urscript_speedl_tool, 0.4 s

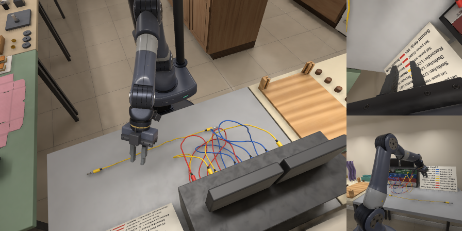R -164 679 300, -17 82 -55, 95 -1 -30, 27. Base. Camera 886, -5 82 58, 100 6 0

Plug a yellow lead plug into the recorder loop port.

speedl(in_tool([0.038, -0.199, 0.082, 0.40, 0.00, 0.56]), a=5)
rq_move(194)
set_base([0.000, 0.000, 0.000])
